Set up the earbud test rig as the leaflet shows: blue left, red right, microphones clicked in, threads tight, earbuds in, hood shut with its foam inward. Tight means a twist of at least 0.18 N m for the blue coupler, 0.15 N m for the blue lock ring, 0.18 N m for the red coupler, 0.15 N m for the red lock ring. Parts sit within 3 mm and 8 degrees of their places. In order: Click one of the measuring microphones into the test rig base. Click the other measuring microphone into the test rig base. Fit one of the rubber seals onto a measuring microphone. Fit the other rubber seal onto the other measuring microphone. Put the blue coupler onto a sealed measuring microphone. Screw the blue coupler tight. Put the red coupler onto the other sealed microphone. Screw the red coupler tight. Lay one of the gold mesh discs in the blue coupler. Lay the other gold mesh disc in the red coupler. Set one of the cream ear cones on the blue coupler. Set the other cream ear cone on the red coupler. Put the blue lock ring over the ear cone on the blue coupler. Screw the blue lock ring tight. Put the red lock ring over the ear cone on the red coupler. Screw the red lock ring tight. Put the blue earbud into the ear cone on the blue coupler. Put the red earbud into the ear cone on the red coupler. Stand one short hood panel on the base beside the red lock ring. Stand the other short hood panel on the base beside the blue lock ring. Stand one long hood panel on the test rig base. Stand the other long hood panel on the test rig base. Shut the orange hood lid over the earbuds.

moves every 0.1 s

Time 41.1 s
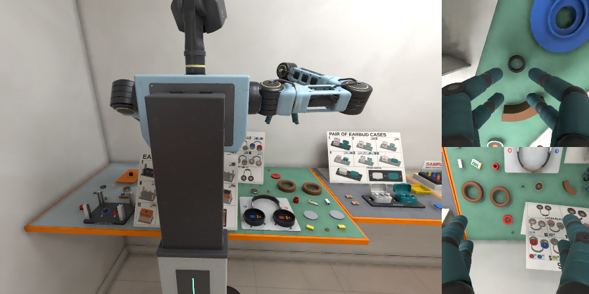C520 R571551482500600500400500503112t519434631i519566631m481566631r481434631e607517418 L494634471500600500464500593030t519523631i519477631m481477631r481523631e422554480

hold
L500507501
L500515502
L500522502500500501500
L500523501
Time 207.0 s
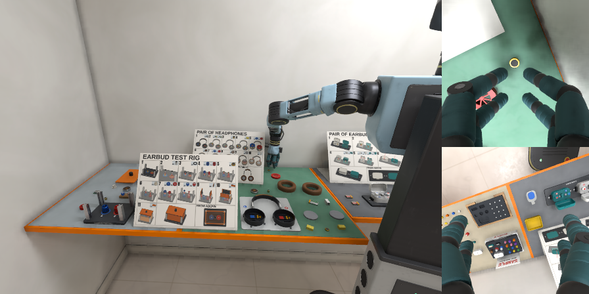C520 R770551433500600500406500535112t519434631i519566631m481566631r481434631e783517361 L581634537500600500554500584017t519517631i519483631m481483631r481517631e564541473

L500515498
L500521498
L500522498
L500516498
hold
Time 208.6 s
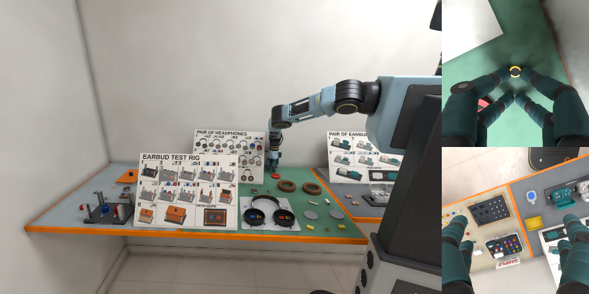C520 R770551433500600500407500535112t519434631i519566631m481566631r481434631e783517361 L581642537500600500554500584009t519513631i519487631m481491631r481507631e568546474

Lm500505500
Lt500496499i500506498m500506497r500495497
Lt500495498i500508497m500507496r500493496
Lt500494498i500509497m500508496r500492496
hold
Lt500497499i500505498m500508496r500492496
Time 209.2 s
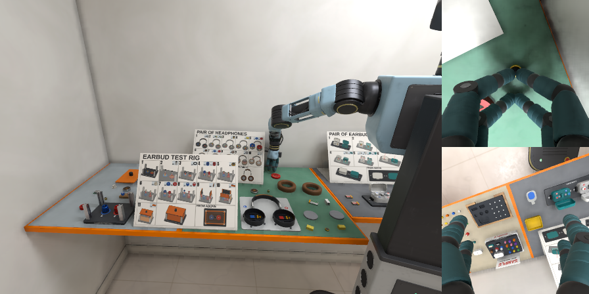C520 R770551433500600500406500535112t519434631i519566631m481566631r481434631e783517361 L581642537500600500554500584000t519508629i519492629m481493631r481505631e568545474

Lt500497499i500506498m500510496r500490496
Lt500496499i500507497m500511495r500489495
Lt500495498i500509496m500512494r500488494
Li500510495m500513493r500487493
L500499499t500494497i500511495m500514492r500486492
L500496499t500493497i500512494m500515492r500485492
L500489499t500492496i500514493m500516491r500484491
L501480499i500515493m500517491r500483491
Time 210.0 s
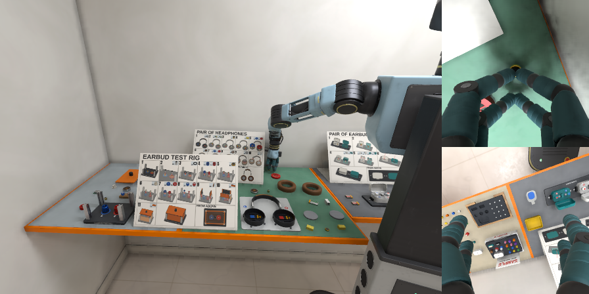C520 R770551433500600500406500535112t519434631i519566631m481566631r481434631e783517361 L581640537500600500554500584000t519508629i519492629m481494630r481505630e567545474

L504469499
L509458499
L514445499
L519434499
L519425499
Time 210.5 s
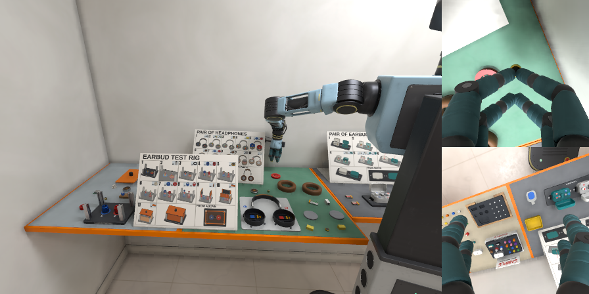C520 R770551433500600500406500535112t519434631i519566631m481566631r481434631e783517361 L584622534500600501554499584000t519508629i519493629m481494630r481505630e559536470

L517421499
L513418499
L509417499
L506417498
L501419494
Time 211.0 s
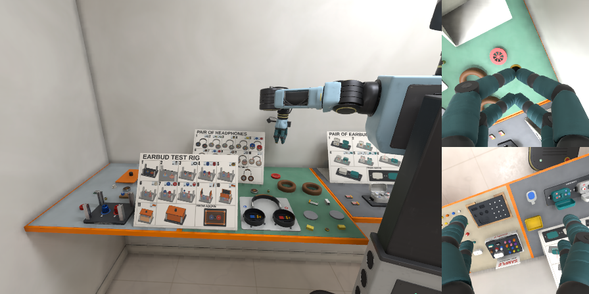C520 R770551433500600500407500535112t519434631i519566631m481566631r481434631e783517361 L587590531500600501554499584000t519508629i519493629m481494630r481505630e552525464

L487427482
L473437470
L462449461
L459460458
L466476465
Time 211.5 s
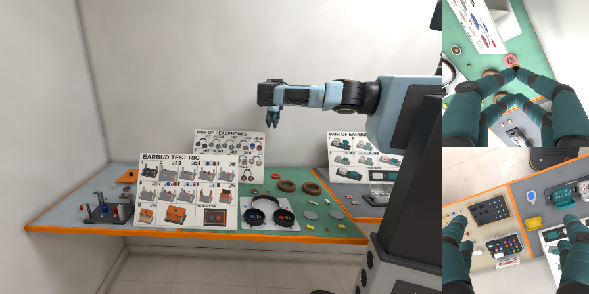C520 R770551433500600500406500535112t519434631i519566631m481566631r481434631e783517361 L571568530500600501554499584000t519508629i519493629m481494630r481505630e547519458

L476491476
L488499487
hold
L499500498
hold
hold
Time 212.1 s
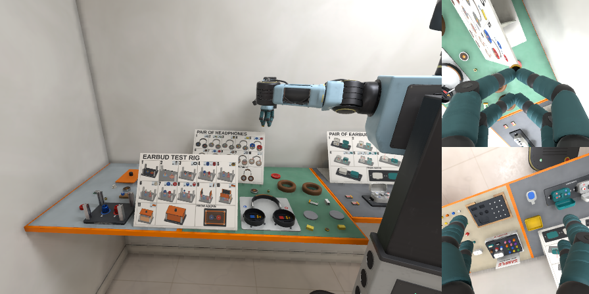C520 R770551433500600500406500535112t519434631i519566631m481566631r481434631e783517361 L564567530500600500554500584000t519508629i519493629m481494630r481505630e546517456

L501500499
B499501500
B497506502
B493512505
B488519507
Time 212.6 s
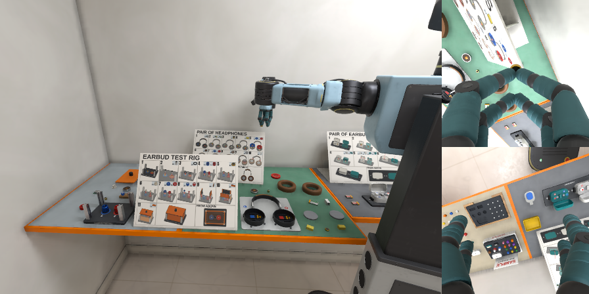C520 R767552434500600500406500535112t519434631i519566631m481566631r481434631e781517361 L561567529499600500553500585000t519508629i519493629m481494630r481505630e543517454

B484526509
B480533511
B476538514
B473543516
B470547517
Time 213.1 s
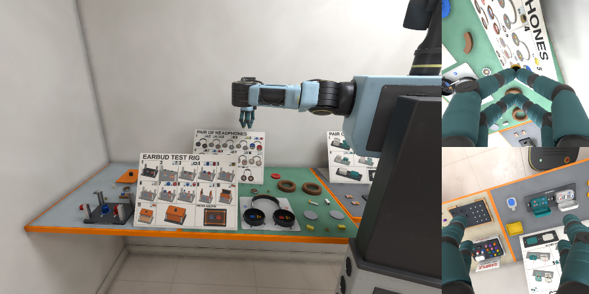C520 R742551434500600500405500530112t519434631i519566631m481566631r481434631e762517362 L532567519500600500549500587000t519508629i519493629m481494630r481505630e520517445

B468552519
B465556520
B463559522
B461561522
B460563523
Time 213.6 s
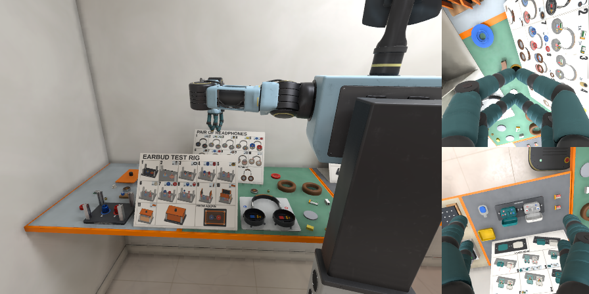C520 R704551433500600500403500523112t519434631i519566631m481566631r481434631e730517363 L488567502500600500543500591000t519508629i519493629m481494630r481505630e483517428

B459564523
B459564524
B460564523
B461563523
B461561522
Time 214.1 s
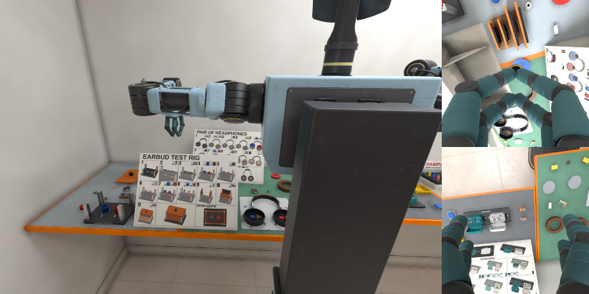C520 R662551428500600500401500515112t519434631i519566631m481566631r481434631e694517361 L441567479500600500535500594000t519508629i519493629m481494630r481505630e443517405

B463558521
B465555520
B468552519
B470547517
B474542515
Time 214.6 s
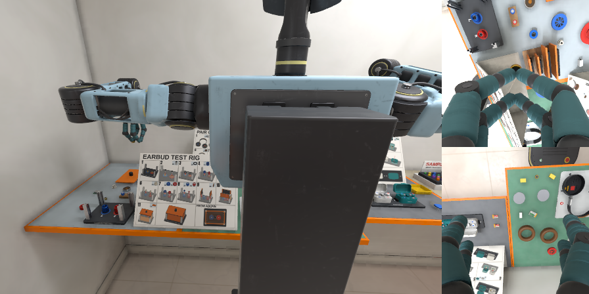C520 R628551421500600500400500508112t519434631i519566631m481566631r481434631e664517356 L404567457500600500528500596000t519508629i519493629m481494630r481505630e410517383

B477537514
B481531512
B485525509
B489518506
B493512504
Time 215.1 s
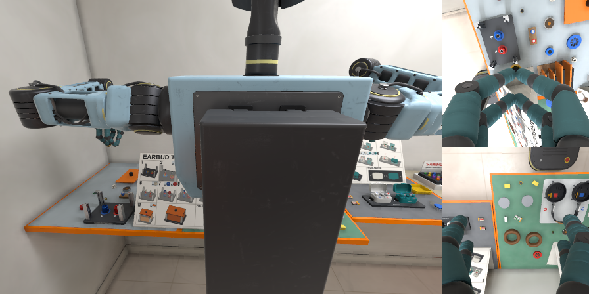C520 R611551417500600500400500505112t519434631i519566631m481566631r481434631e647517353 L386567445500600500525500597000t519508629i519493629m481494630r481505630e393518370

hold
hold
hold
hold
hold
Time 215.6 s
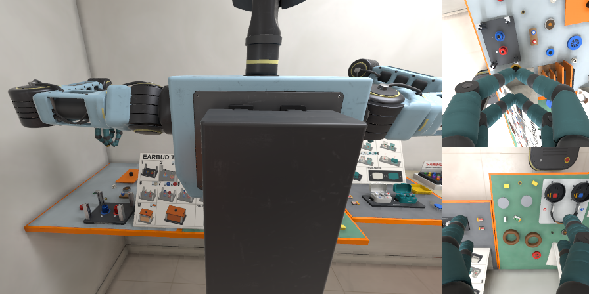C520 R612551418500600500400500504112t519434631i519566631m481566631r481434631e646517353 L386567445500600500525500597000t519508629i519493629m481494630r481505630e392518369

hold
hold
hold
hold
L500507498500495500500
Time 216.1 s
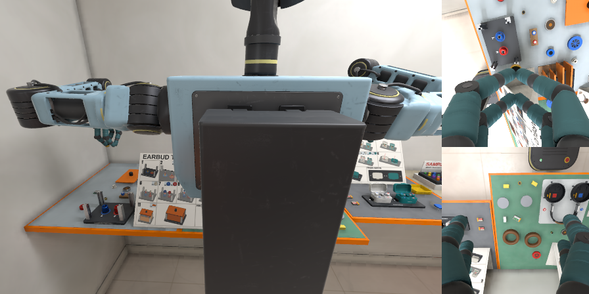C520 R611551418500600500400500504112t519434631i519566631m481566631r481434631e646517353 L386567445500600500525500597000t519508629i519493629m481494630r481505630e392517369

L499517496500489500500
L497532492500480500500
L496545490500473500500
L495557487500465500500
L494566486500459501500
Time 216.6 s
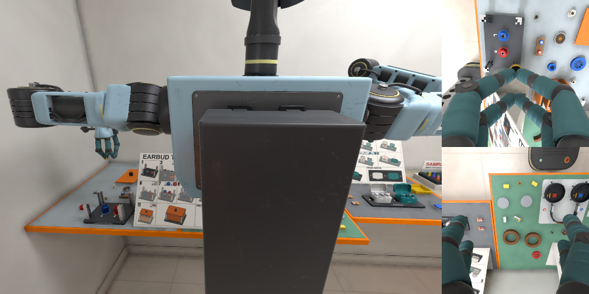C520 R611551417500600500400500504112t519434631i519566631m481566631r481434631e646517353 L383582443500600499493501600000t519508629i519493629m481494630r481505630e391518368

L493572485500455501500
L493574484501454501500
L493575484501453501500
L493574484501454501500
L493569485500457501500
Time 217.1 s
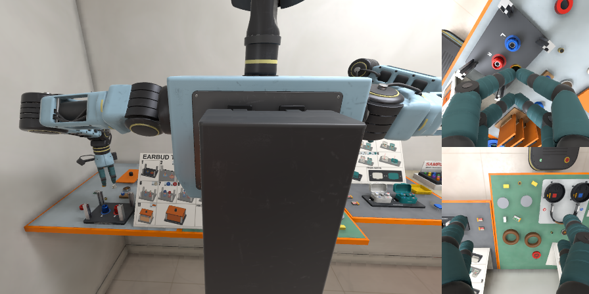C520 R611551417500600500400500504112t519434631i519566631m481566631r481434631e646517353 L378612439500600500436501577000t519508629i519493629m481494630r481505630e392523371

L494561487500462501500
L496548491500473501500
L498536494500484501500
L500521497
L501511498500497501500
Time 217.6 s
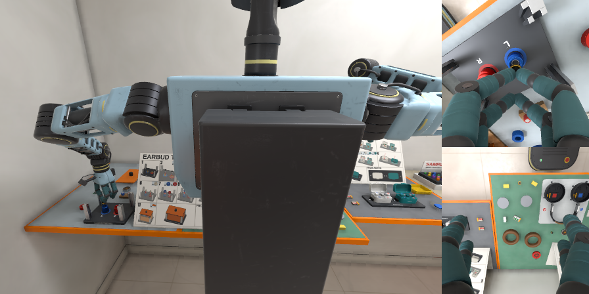C520 R611551418500600500400500504112t519434631i519566631m481566631r481434631e646517353 L375628437500600499416500555000t519508629i519493629m481494630r481505630e394531376

hold
hold
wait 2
L500501499502500500500
L500502498504500500500
L500504498
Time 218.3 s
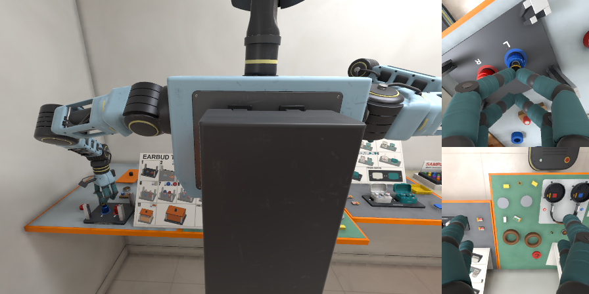C520 R611551417500600500400500504112t519434631i519566631m481566631r481434631e646517353 L375630437500600501416500554000t519508629i519493629m481494630r481505630e394531376

L501505499
L501506499
L501506499
L500505499
hold
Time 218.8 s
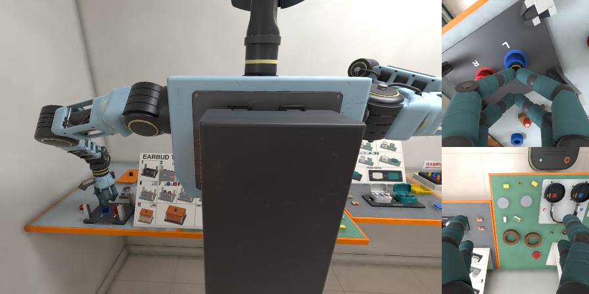C520 R611551417500600500400500505112t519434631i519566631m481566631r481434631e646517353 L375632437501600503416499554000t519508629i519493629m481494630r481505630e395532376

hold
hold
Li500514493
Lt500495498i500509495m500511494r500490494
Lt500503501i500498500m500499499r500502499
Lt500508502i500491502m500490501r500511501
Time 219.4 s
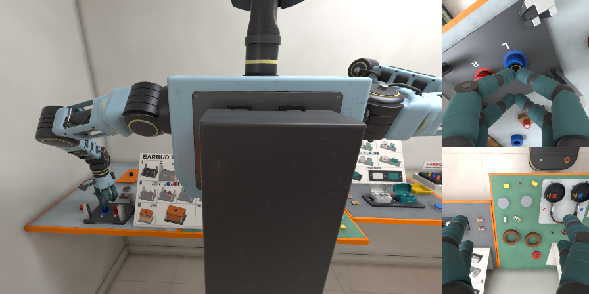C520 R611551417500600500400500505112t519434631i519566631m481566631r481434631e646517353 L375632437501600503416499554000t519509630i519492629m481493630r481506630e395533376

Lt500510502i500490502m500489501r500511501
Lm500491501
Lt500503500
hold
Lr500501500
hold
L501497500
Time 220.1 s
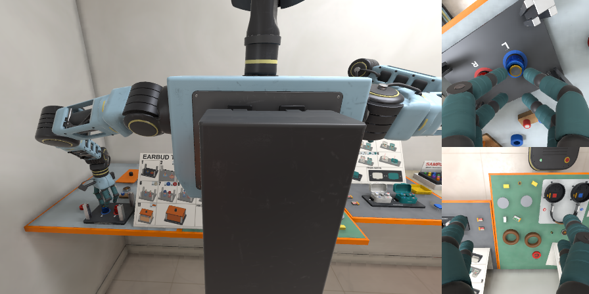C520 R611551417500600500400500504112t519434631i519566631m481566631r481434631e646517353 L375632437501600503416499554018t519517631i519483631m481483631r481517631e395533376

L501489500
L501476500
L501458499
L501441499
L501428499500501499500
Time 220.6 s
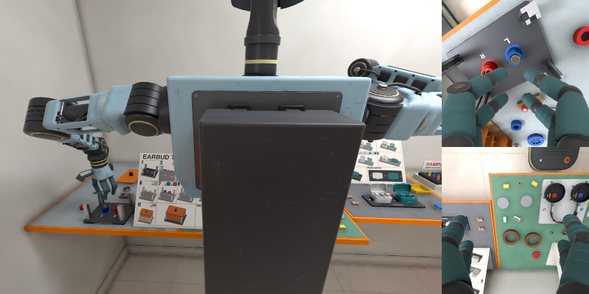C520 R611551417500600500400500504112t519434631i519566631m481566631r481434631e646517353 L375619437501600503416499554018t519517631i519483631m481483631r481517631e393527372

L501420499
L501417499
L504416500
L515421504
L530430508e508485480
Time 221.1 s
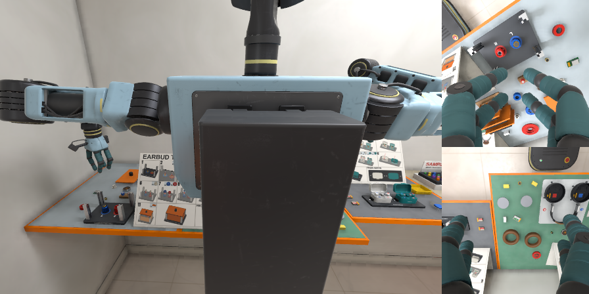C520 R611551417500600500400500505112t519434631i519566631m481566631r481434631e646517353 L377588437501600503416499554018t519517631i519483631m481483631r481517631e391515363

L549450514
L565470519
L576487523
L580495524
L582499525
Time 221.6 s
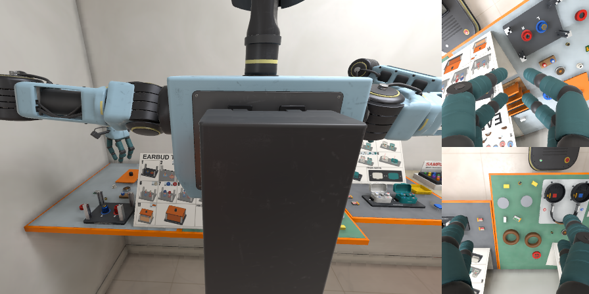C520 R611551417500600500400500505112t519434631i519566631m481566631r481434631e646517353 L404577434500600503416499554018t519517631i519483631m481483631r481517631e391512357

L582500525
L583500525
L583500524
L583500524
L582500524
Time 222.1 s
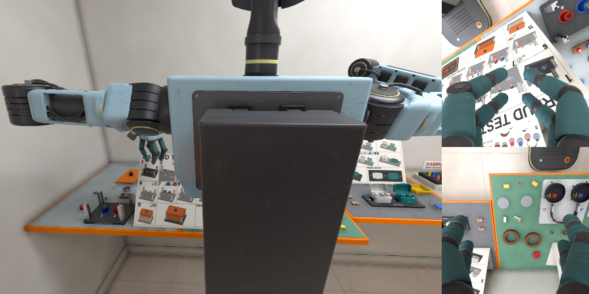C520 R611551417500600500400500504112t519434631i519566631m481566631r481434631e646517353 L437578430501600503416499554018t519517631i519483631m481483631r481517631e391516366

L582500525
L582500525e494536566
L582499525e499535573
L582499525
L582499524
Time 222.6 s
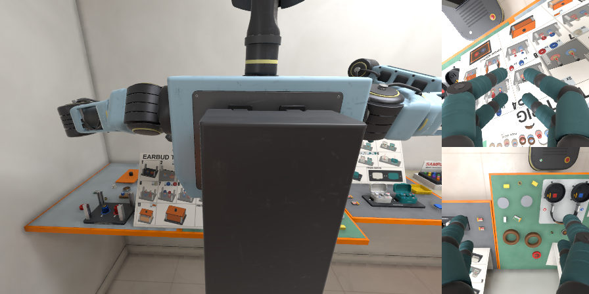C520 R611551417500600500400500504112t519434631i519566631m481566631r481434631e646517353 L470578427501600502416499554018t519517631i519483631m481483631r481517631e400530390

L581499524
L581499524
L581499524e542509581
L581500524e549503576
L581500524e555498570
